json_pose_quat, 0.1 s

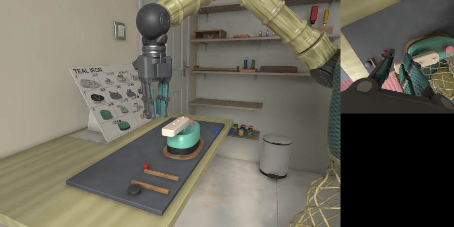R 804 -5 163, -1 0 -100, -92 -38 1, 23. Camera 830 582 306, -11 -96 -25, -99 12 0
{"arm": {"position": [0.804, -0.005, 0.163], "rotation": [0.003, 0.831, -0.556, -0.003], "gripper": 0.023}}

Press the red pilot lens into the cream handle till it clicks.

{"arm": {"position": [0.835, 0.024, 0.138], "rotation": [0.000, 0.831, -0.556, 0.000]}}
